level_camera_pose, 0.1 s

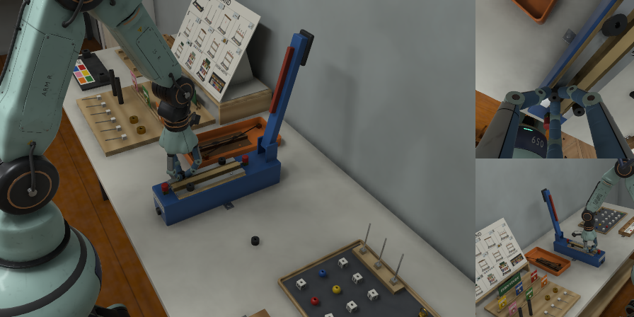R -146 764 905, 0 100 0, 58 0 -82, 13, tips 0 -15 146, 12 7 146, -12 8 145. Base. Camera 863, 0 62 78, 100 0 0
R464691476500600500558500418013t500500500i500500500m500500500 B500500500

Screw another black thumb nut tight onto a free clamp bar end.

R464691476500600500511500401000t500518490i478486484m519485486
